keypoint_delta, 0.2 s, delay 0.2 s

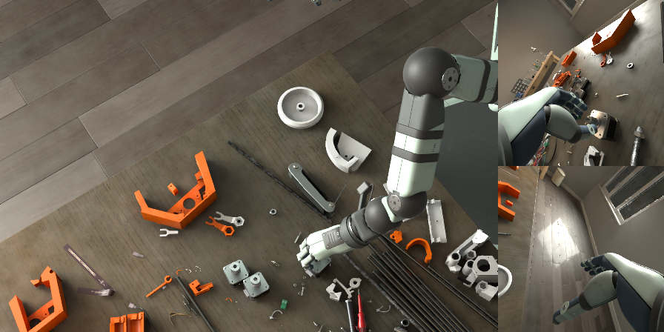R 25 1399 1051, 0 100 0, -98 0 21, 81, tips 13 -10 103, 18 89 104, 3 90 105, -11 90 102. L 62 1581 558, -11 99 -5, 97 12 20, 28, tips 13 -19 105, 18 -60 105, 3 -60 106, -10 -60 102. Camera 1652, -4 90 43, 100 5 0

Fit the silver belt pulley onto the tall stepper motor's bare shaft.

R500500500501500500501500500 L518434503504500503496499500t500500500i500500500m500500500r500500500
